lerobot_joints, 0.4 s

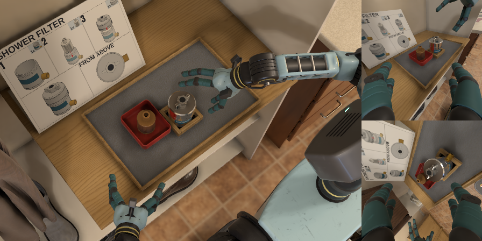R joints 41 48 -55 125 -133 63 33, 478 -64 219, 48 47 -74, -66 -36 -66, 112, tips 19 -64 131, 19 64 131, -19 64 131, -19 -64 131. L joints -45 33 21 129 97 -44 18, 378 236 176, 65 -66 -38, -73 -68 -7, 112, tips 19 66 131, 19 -66 131, -19 -66 131, -19 66 131. Torso joints 842. Base. Camera 57 440 1400, 29 -31 -90, -63 -77 6
{"right_j1.pos": 41.4, "right_j2.pos": 48.3, "right_j3.pos": -55.4, "right_j4.pos": 124.7, "right_j5.pos": -132.8, "right_j6.pos": 62.5, "right_j7.pos": 33.5, "right_grip.pos": 100, "right_thumb_x.pos": 18.6, "right_thumb_y.pos": -64.4, "right_thumb_z.pos": 131.3, "right_index_x.pos": 18.6, "right_index_y.pos": 64.1, "right_index_z.pos": 131.0, "right_middle_x.pos": -18.6, "right_middle_y.pos": 64.4, "right_middle_z.pos": 130.8, "right_ring_x.pos": -18.6, "right_ring_y.pos": -63.9, "right_ring_z.pos": 131.0, "left_j1.pos": -44.7, "left_j2.pos": 33.0, "left_j3.pos": 21.4, "left_j4.pos": 128.6, "left_j5.pos": 96.7, "left_j6.pos": -43.9, "left_j7.pos": 17.9, "left_grip.pos": 100, "left_thumb_x.pos": 18.6, "left_thumb_y.pos": 66.1, "left_thumb_z.pos": 131.0, "left_index_x.pos": 18.6, "left_index_y.pos": -66.2, "left_index_z.pos": 131.0, "left_middle_x.pos": -18.6, "left_middle_y.pos": -66.2, "left_middle_z.pos": 131.0, "left_ring_x.pos": -18.6, "left_ring_y.pos": 66.2, "left_ring_z.pos": 131.0, "t1.pos": 842.0, "forward.pos": 0.0, "left.pos": 0.0, "turn_left.pos": 0.0}

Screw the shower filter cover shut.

{"done": true}
